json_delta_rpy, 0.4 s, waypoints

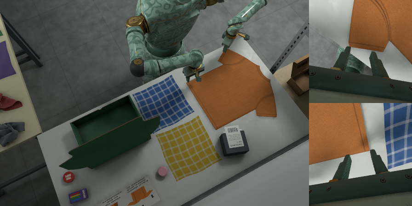R 512 -76 869, 3 -1 -100, -2 -100 1, 46. L 428 214 865, 0 0 -100, 49 -87 0, 46. Base. Camera 1055 -525 2210, -35 13 -93, 45 89 -5

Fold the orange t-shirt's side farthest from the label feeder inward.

{"right": {"position": {"x": -1.7, "y": 2.5, "z": -3.5}, "rotation": {"roll": 0.7, "pitch": 0.7, "yaw": 1.1}}, "left": {"position": {"x": -2.5, "y": 2.5, "z": -2.6}, "rotation": {"roll": 0.0, "pitch": 0.0, "yaw": 0.5}}, "base": {"forward": 0.0, "left": -0.1, "turn_left": 0.0}}
